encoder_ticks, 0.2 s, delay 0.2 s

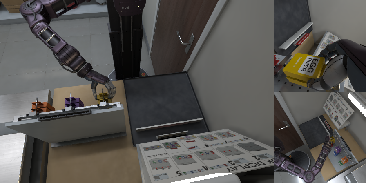R joints 86 62 -90 97 103 -34 -76, 587 -205 1177, 69 -3 -72, 4 100 0, 48, tips 13 9 105, 18 70 105, 3 70 106, -10 63 102, -23 65 92. Torso joints 829. Base. Camera 887 -150 1768, -44 13 -89, 21 98 4
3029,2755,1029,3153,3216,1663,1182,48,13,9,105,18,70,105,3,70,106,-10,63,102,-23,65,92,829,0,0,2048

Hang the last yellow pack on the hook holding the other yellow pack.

3031,2757,1030,3155,3215,1661,1184,33,14,30,102,18,57,104,3,62,104,-10,64,102,-23,65,92,829,0,0,2048
